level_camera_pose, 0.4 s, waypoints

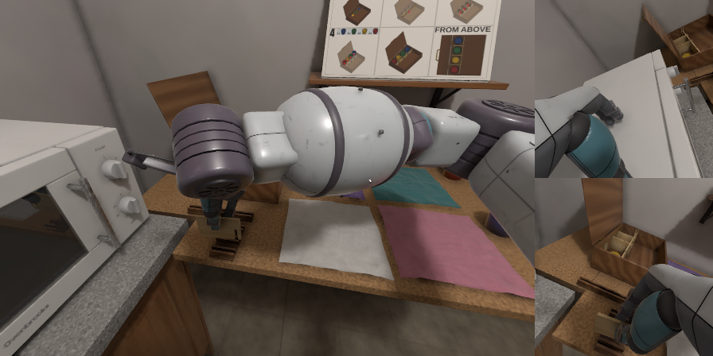R -106 314 345, -21 98 4, 19 0 98, 0, tips 22 47 153, 30 66 154, 5 68 154. L -486 114 153, 0 100 0, 20 0 -98, 119, tips 21 14 152, 30 -130 154, 6 -130 154. Base. Head -12 31. Camera 1327, 0 52 85, 100 0 0
R473578336479598504519500598000t500500500i500500500m500500500 L378529288500600500520500402119t500500500i500500500m500500500 B500500500 E500500

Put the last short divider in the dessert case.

R473566345479598504519500598000t502515495i499489496m500496498 L378528288
